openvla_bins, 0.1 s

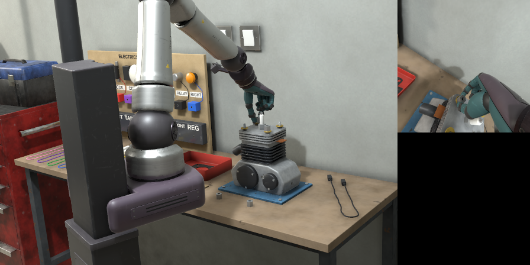R 185 -45 1776, 7 96 26, 70 -23 67, 3, tips 15 34 124, 16 60 125, 7 44 72, -10 40 64, -21 39 58. Base. Camera 1451, -7 -96 -26

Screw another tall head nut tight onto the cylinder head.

128 128 128 130 150 134 0 128 129 128 128 127 128 128 128 127 128 128 127 128 129 127 128 128 128
